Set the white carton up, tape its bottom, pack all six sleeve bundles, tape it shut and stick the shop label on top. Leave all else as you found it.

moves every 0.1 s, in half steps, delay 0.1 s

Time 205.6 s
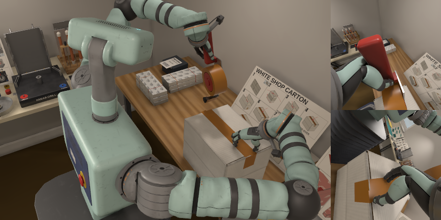C540 R563696432509597524409498542053t512507605i518571605m503572605e566646345 L535640486559581505545472415016t511475604i520448605m504444605e464600506

L516512466502500500500
L511512475500500500500
Ri500500501 L506512483
Rt502500500 L503512490
Ri500501500 L501510492
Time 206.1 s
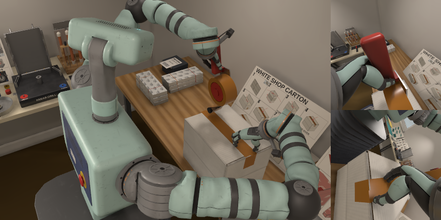C540 R563696432509597524409498542052t512507605i518571606m503572605e566646344 L539645479557582508546475415016t515475604i520448605m504447604e470601502

L500510496
L498512498
Rt502500500 L498510500m500512494
Ri500502500 L498506500
Rt502499499 L498504500
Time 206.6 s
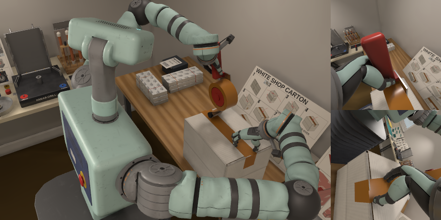C540 R563696432508597524409497542053t512507605i518571605m503572605e566646344 L540648478558581507546475415016t516475604i520448605m504447604e472602503

L498502500
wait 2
L498500500
Rt503499501i500502500
L496498500t504464481m500511496
L492490503
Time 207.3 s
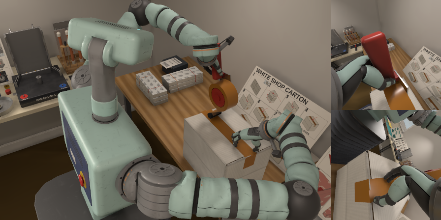C540 R563696432508597525409497541053t512507604i518572605m503572605e566647345 L539649478558581508546475415016t517476604i520448605m504447604e472603503

L489482505
Rt503499500i500499500 L487480512
L486486516
L486494520
L486502520
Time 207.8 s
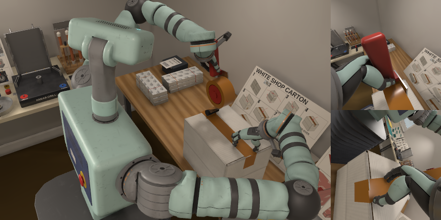C540 R563696432508597524409497542054t513506604i518573605m503572605e566647345 L537647481558581507546475415016t515475604i520448605m503447604e467602505

L491510513
L495512505
Rt502499501 L498506500t504464480i497524488m501512494
Ri500499500
hold
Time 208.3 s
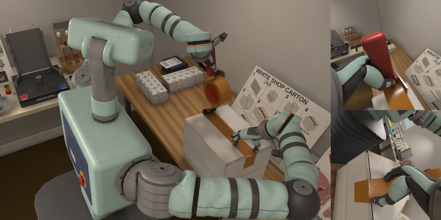C540 R563696432508597524409497542054t513506604i518573605m503572605e566647345 L535649484558581507546475415016t516476604i519448605m503447604e466603507

Li499523489m500511495
Rt503499500 L498500500
L496494502498500498500
L493490507496500496500
Rt503499500 L488490518489500495500
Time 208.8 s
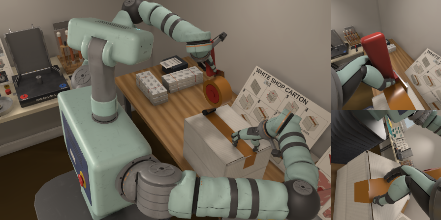C540 R563696432509597524409498542054t512506605i518572605m503572605e566646345 L535649484558581507546475415016t515475604i518447605m503448604e466603507

L479492531483500490500
L471498548472500485500
L465506562464500482500t504464481
L456518576457500477500
L451530584451500474500
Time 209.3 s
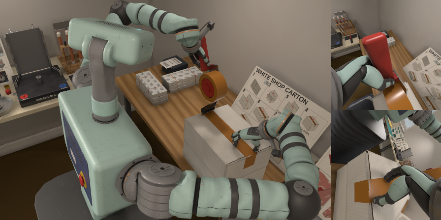C540 R563696432509597524409498542054t513506605i518572605m503572605e566646345 L529650496568573488541449424016t514475604i518447605m503447604e443615522

L448546589446500470500
L450560588442502471500
Ri500501500 L453574580442502469500
L460584571442500469500
Rt503501500 L467592560444498470500m501515494
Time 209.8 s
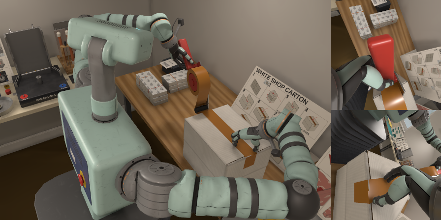C540 R563696433509597524409498542055t513505605i518572605m503572605e566647345 L516666518583537458520410462016t511475604i518447605m503445605e410627523

L474596551446498470500
L481596541451498474500
L487592528457496477500
L494578515465498480500
Rt502501500 L496562504472498483500
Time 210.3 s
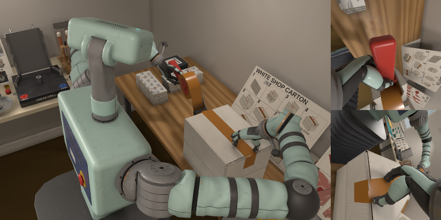C540 R563696433509597524409498542055t513505604i518573605m503572605e566647345 L511691530587495452497400506016t510475604i518448605m503444605e409641526

L500544496479498488500
L501530494485500492500
L503514490t510465481
Rt502502501 L505504487496500498500
L505498489
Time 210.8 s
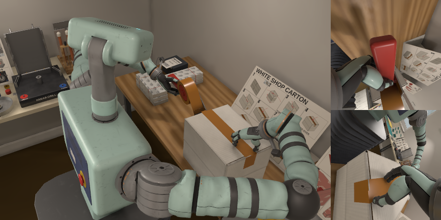C540 R563696433508597524409498542055t513505604i518573605m503572605e566647345 L511700530586481453489403520016t510475604i518448605m503444605e411649527

Ri501501501
hold
Rt501504500 L503494492
Rt500504500 L503494494
L506494501
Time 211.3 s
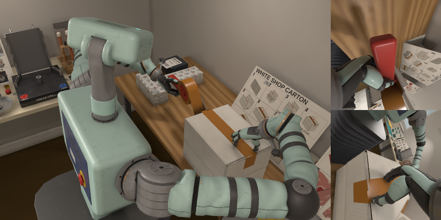C540 R563696433508597524409497542055t514505605i518573606m503572605e566647344 L511701530586481454489403520016t512475604i518448605m503445604e411649527

L507498509
Rt500503500i500500499 L505510507
L500520504t510464480m501515494
L500524498
Ri500499500 L501522492
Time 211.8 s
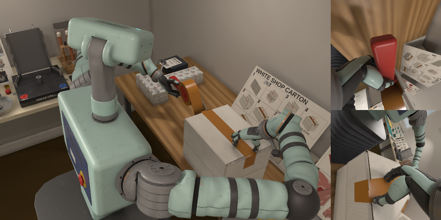C540 R563696432509597524409498542054t513506605i518573605m503572605e566646344 L512705532586480453489403520016t512475604i518447605m504445604e413653527

L505514487
L507504487
L505498489
Rt500503500 L505494489m499513495
hold
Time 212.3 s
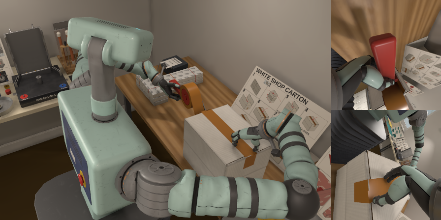C540 R563696433509597524409498542055t513505605i518573605m503572605e566647344 L513708530587481454489403520016t514475604i518447605m505446604e414655527

hold
L498492504
L490486519498500500500
Rt500503500 L482470536500498502500e498474500
Ri500499500 L473456545501496506500e494464501
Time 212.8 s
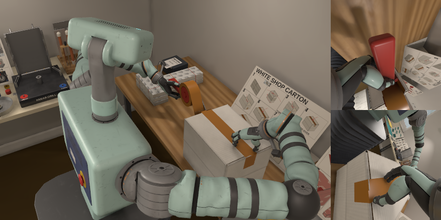C540 R563696432508597524409497542054t512507604i518573605m503572605e566647344 L512707533587481454490403520016t514475604i518447605m503446604e414655527

L472464534487488512500
L474484515472480517500
Rt501503500i500499500 L474504503460472521500
L475520495452466522500
L477528491448466522500
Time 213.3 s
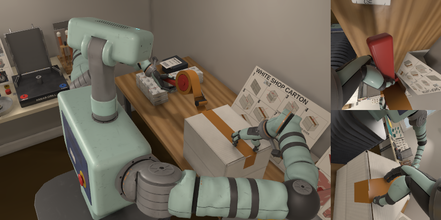C540 R563696432508597524409497542054t512506604i518573605m503572605e566647345 L504704541597489478500410544016t516475604i518447605m503447604e409646526

L477528491446466522500
L477528493446466520500t502464480m501510496
Ri500498500 L477528493448466520500
L477526493450466522500
L477526493448466522500t497465481m500507497
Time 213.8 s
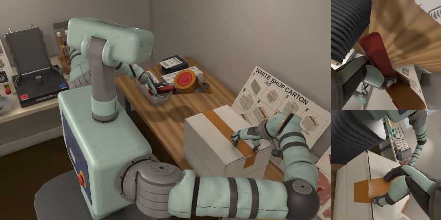C540 R563696433508597524409497542054t512506604i518573605m503572605e566647345 L498713540599506510496439579014t522474604i517446605m504449604e406646525

L479524492448468522500
L481524492450468522500t495465481
Rt502503501 L479524494450466520500
L479526496452466520500
L481536496456470519500
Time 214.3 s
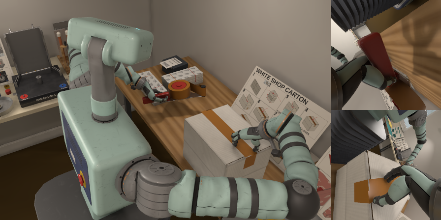C540 R563696433508597524409498542053t512506605i518572605m503572605e566647345 L491724540586541531472485595014t521475604i517446605m504449604e405646525

Ri500500501 L485546496464474516500t494465481e517518506
Ri500501500 L491558495477484511500e519536506
L498564496492494503500e519554504
L498558498
L498542498502500500500t493465481
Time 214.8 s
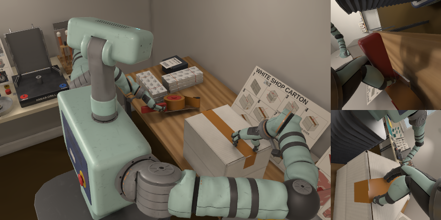C540 R563696433509597524409498542053t513506605i518572605m503572605e566646345 L489739540577555532461500592015t519475604i517446605m504449604e408654526

Rt501503500 L498526496
L500518496m501512495
L500508498
Rt501502499
Lt501466482
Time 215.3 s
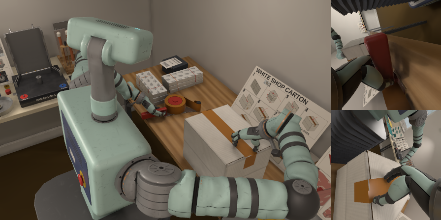C540 R563696433509597524409498542054t513506605i517573605m503572605e565646345 L489746540577554533461500592016t512474604i517446605m505446605e410661526

hold
Rt502502500 L500496498500500502500t500474489i499519492m500510496
Lt499490497i500507498m500503499
Lt500501500i501499500m500499500
Li502498500
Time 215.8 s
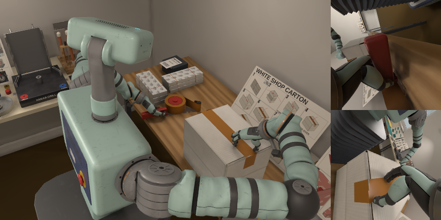C540 R563696433508597524409497542054t512506604i517573605m503572605e566647345 L489746540577555533461500592018t512476604i517445605m505445605e411661526

Ri501500501 Lt500501500i500498500m500498500
Lt500501500i500498500m500498500
Rt502503501 Lt500506500i500495500m500494500
Rt502502501 Lt500510500i500492500m499492500
Lt500508500i500494500m499495500
Lt500504500
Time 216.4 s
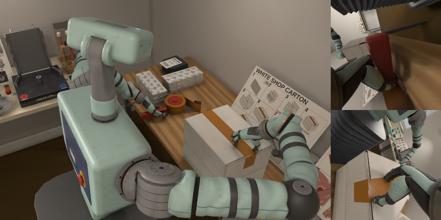C540 R563696433508597524409497542053t513506605i518572606m503572605e566647345 L489746540577555533461500592033t513483604i517438605m504438605e411660526

hold
Ri500501499
Rt501502500
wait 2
R507488487505504507500t501499500i500502500m500502500 L502470498t500503500i500497500m500497500
R517472470508508515500 L504444496498500500500t500508500i500492500m500491500
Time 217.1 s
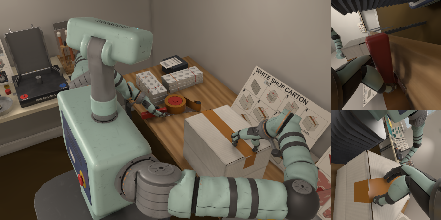C540 R563696432508597524409497542053t513507605i518573605m503572605e565647343 L489745540577555533461500592037t512486604i517436605m504437605e410659526

R533464438513516529500t500497500 L512428482489502505500
R548468410519526540500t499498500 L526424467479506511500
R551486403523530546500 L548442448464512516500
R543514418523530546500 L565466434448516522500
R527560455521528542500 L572480429443518527500
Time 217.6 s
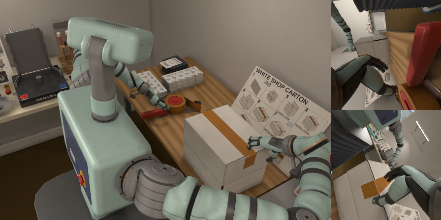C540 R573690414484590541427462556057t513505605i518575605m503574605e560653323 L497729531572568515465516592053t512493604i517429605m504428605e415649528

R508600485519526540500 L574484431443518527500
R498618500519524538500 L574486431443518527500
R493618505516524534500 L572484429443518527500e604536498
R490598503513520527500 L572484425443518527500e607540487
R492568501510514519500 L570486427446516524500e604548478
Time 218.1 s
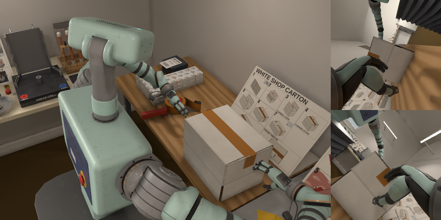C540 R575714411467574559457433560057t513505605i518575605m503574605e556673323 L515726512552579467471553580053t512493604i517428605m504428605e435656529

R494534501505508509500 L556488441456512519500
R496510500 L538490459467508514500
L518496478483504506500
hold
hold
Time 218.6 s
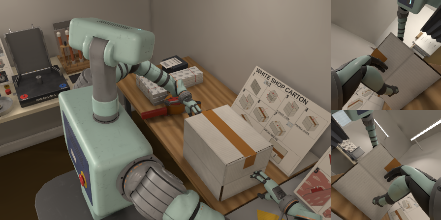C540 R574724412465568565468426560057t513505605i518575605m503574605e553681325 L528724497534568435468573560053t512493604i517428605m504428605e454666523

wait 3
L498498500
hold
L498498500
hold
hold
R491496513 L506496483
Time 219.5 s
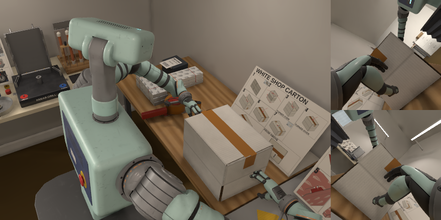C540 R574724412465568565468427560057t513505605i518575605m503574605e553681325 L528724498535568436468573560053t512493604i517428605m504428605e454666523

R483496526 L512496468
R483496528 L512496468
R486494522 L509494475
R491490511502500500500 L504490485500500498500
R493482507508500497500m500502500 L501482492499500494500i500498500
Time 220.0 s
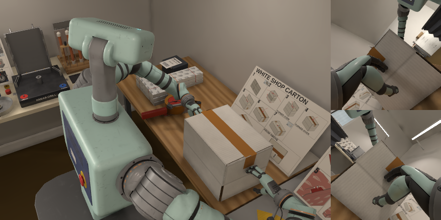C540 R571723417465568565468427560055t513505605i518572605m503572605e553682326 L531723492535568436468573560050t512493604i517431605m504430605e455665523

R495466507517498490500 L503466494500502480500i500496500
R497454506526498479500i500505500m501506500 L503454494502502466500i501494500m499495500
R499456506531498468500i500506500m501507500 L504456496511502456500
R499464506531498458500i500508500m501507501 L504464496518502452500i501492500m499494501
R499474506529498454500i500508500m500507501 L505474495522502451500i500491500m499494501
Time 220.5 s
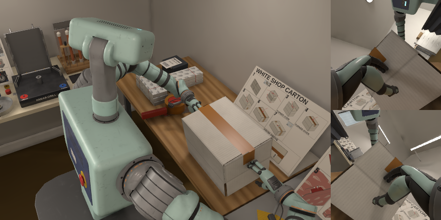C540 R572714419476559577453423544054t513504605i518571605m504572605e552682323 L532714492552559438490576564050t512493604i518432605m504431604e450664525

R501478506529498452500i500508500m500507501 L506480497524500451500i500490500m499493501
R501484508526500451500i500509500m500507501 L505484495526500451500i500490500e490500501
R499490508526500451500m500507501 L504490496527500453500i501489500m499493501
R497492508526500451500i500509499m500507500 L504492496527500453500
R497494508526500451500i500509499m500507500 L505492493528498450500i501489500
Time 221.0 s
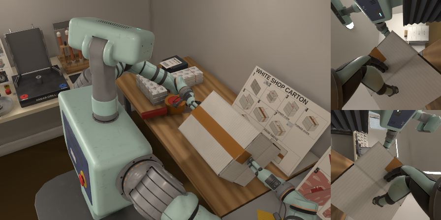C540 R574710420499542591421443525056t513504605i518573606m504574606e549684322 L533710493576542450521556580051t512493604i518431605m503429605e446665526

R499496508526500451500 L505496493528498450500i501488500m500493501
R497498508526502451500i500510499 L505498493526500451500
R497500508526502451500 L505500491526500451500
R497500508526500451500 L505500491527498453500i500488499m499495501
R495502509526502451500i500510499 L505500491526498451500
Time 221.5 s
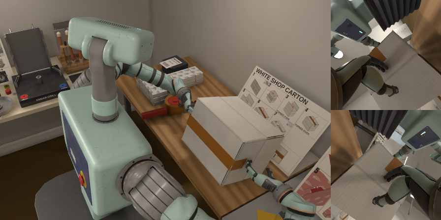C540 R575709420512515598403480515057t513504605i518573606m503575605e547688321 L534709494589515458539520590053t512493604i518429606m504427605e442669525

R495500509526502451500 L503500492526498451500e497518494
R493498509529502452500i500510499 L503498490526498451500i500488498
R493498509529502452500i500510499 L501498490526498451500
R493498507528502450500i500511498 L501498490524498451500i500487498
R493498507526502451500 L503496490524498451500m499496500
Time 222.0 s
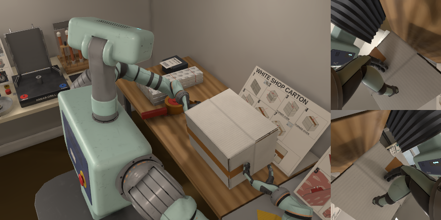C540 R575709420512487598403517514057t513504605i518574606m503575605e544692322 L534709494590487458540482590053t512494604i518429605m503427606e440673524

R493496507527502453500 L501496488526498451500
R491494507529502452500 L499496488526498451500
R489494507529502452500 L499494488524498451500
R491494505529502452500 L500494486524500451500
R491496505531502452500 L498494486524500451500m500497500e503518492
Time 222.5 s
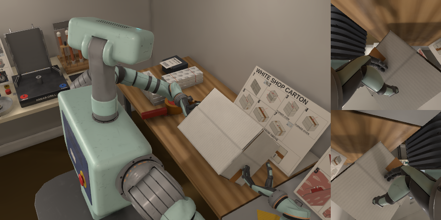C540 R573708420497458591422558524058t513504605i518575605m503576605e541696323 L532709493575458450520442579054t512494604i518428605m503427605e438679522

R489496505531502452500m500504501 L496496486524498451500e501518492
R489498505529502452500i501509500 L496498486524498449500
R487500506529500454500 L496498486524500449500
R486502504529500454500 L496500486525500453500m500498500
R487504506523500455500m500503501 L496504484527500459500i500488500m500498501
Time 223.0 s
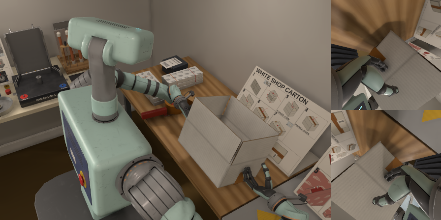C540 R571709418473443577454578542058t513504605i518575606m503576605e540699325 L530709492552443437488422561054t512494604i518428605m503427605e437684520

R487514508505498459500 L500516482531502474500m500499501
R487524512486498467500 L502526482536504494500
R487530514475500475500i501509498m500503500 L506530481535502508500
R488530516471500479500m500502500 L506530481532502514500m500501499
R488526516474498483500 L506526481528502515500i500489498
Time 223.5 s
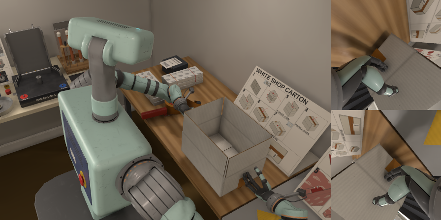C540 R569717419455463581482593533059t513504605i518576606m503576605e542695323 L529717491546462420481407532056t512494604i518425606m503426606e436680522

R489522513480500488500 L508522481521502512500i500493498
R489516513487500493500i501504499m500500501 L506516483513502509500i500498499m500501500
R491510511491500495500 L504512485509502505500i499500500
Ri500501500m501499501 Li499499500
R493498509500500500500i500500501
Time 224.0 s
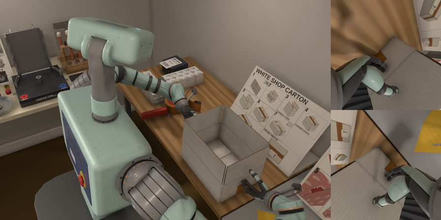C540 R568724420452481586491598516060t513504605i519580604m503574605e544692323 L530723489549482415490402515054t512494604i518426605m503428605e438677523

Ri499499501 Li499496500
Ri499498501m501503502 L501498490
R495494505t500502500i499497500m500500501 L497496492498502500500
R501488490503502506500i500494500m500499500 L485492508498500502500
R507478473499508508500 L469488528497496506500
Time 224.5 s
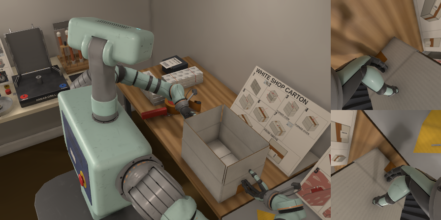C540 R568724421452482586491598515059t513505605i518578605m504573605e544692322 L530724489549482414491402515054t512494604i518427605m503428605e438677523

R508470465492520517500t500503500i500498500m500498499 L437486550500484520500i500502500e448454520
R504460465485532530500t500512499i499494500m500495499 L410486561502476534500i501504500
R496456468482542536500t500501500i500499500m499500500 L397488564501470540500i501505500
R493456475478546539500t500498500i500499500m500501500 L391492563503466546500
R492456481479546541500t500494500 L391492563504464548500
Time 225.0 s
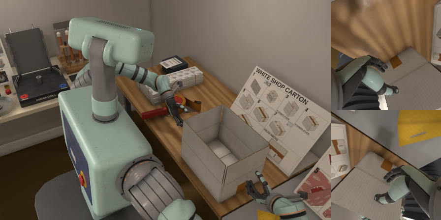C540 R571715413482486597471595509047t513511604i518571605m503571605e540686308 L510721504568499427515402515054t512494604i518427605m503428605e417658527

R494456483479546541500 L395492563502464548500
R494456483479546541500 L396492560502466548500
R494454483479546541500 L396492560504466548500
R494454483479546541500 L395492563504466548500
R494454483479546541500 L394492561502464548500
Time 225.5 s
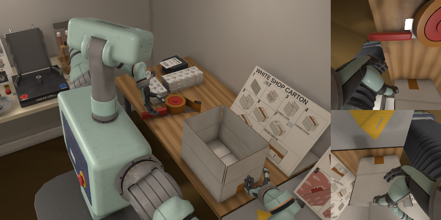C540 R571705408524506597443582509053t513507604i518572605m504572605e540674299 L484721521581532451547415523053t512494604i518428605m503428605e405641525

R494454485477546541500 L397492562502464550500
R495454489477546541500 L399492562504464550500
R490460499479546541500 L399492562504466550500
R483466510479546543500 L399492562504466550500
R480468516477546543500 L399494562504464550500
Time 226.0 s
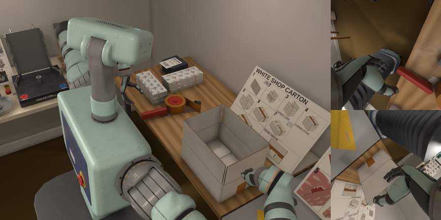C540 R569693405556544570422557527053t513506604i518572605m504572605e546657301 L453721541568571481571444543053t512494604i518428605m503428605e398629519

R478470523477546541500 L401496562504464550500
R479472525476548539500 L401496564504464550500
R479474525477548541500 L401496564504464550500
R481472524479546541500 L401494562504464550500
R481472524479546541500 L406496559504466548500
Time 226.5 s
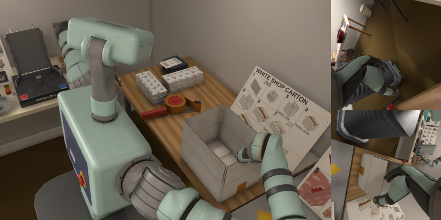C540 R564687410555578530422534553053t513506604i518572605m504572605e557656318 L424721559532595501570476567053t512494604i518428605m503428605e400633521

R480474522479546541500 L425496547504472538500
R480476522478546539500 L447496532503480528500
R482476520478546539500 L472496515502488518500
R484476520478544539500 L490498503
R488480516484536532500 L498496498502500502500
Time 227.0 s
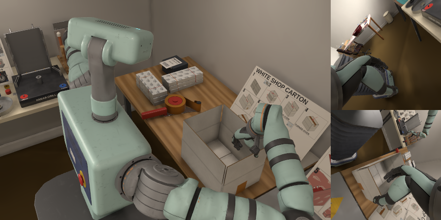C540 R558681416526596493441522578053t513506604i518572605m504572605e564653334 L409721569506600506560492580053t512494604i518428605m503428605e403639523

R491486509488526521500
R494492503493512511500
hold
hold
hold
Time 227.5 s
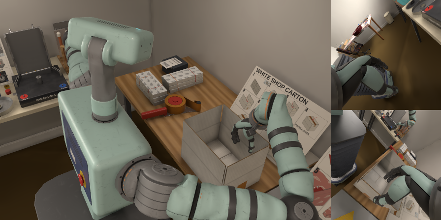C540 R556679418510598482451521585053t513506604i518572605m504572605e564652338 L409721569505600507560491580053t512494604i518428605m503428605e403639523

hold
R502498496
L500496496
hold
R500498496
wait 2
B500501496
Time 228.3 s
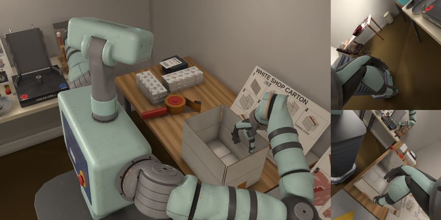C540 R556679418510598482451521585053t513506604i518572605m504572605e564653338 L409721569505600507560491580053t512494604i518428605m503428605e403639523

B498505485
B496511470
B495517456
B495522445
R496496502500502500500 B494525437
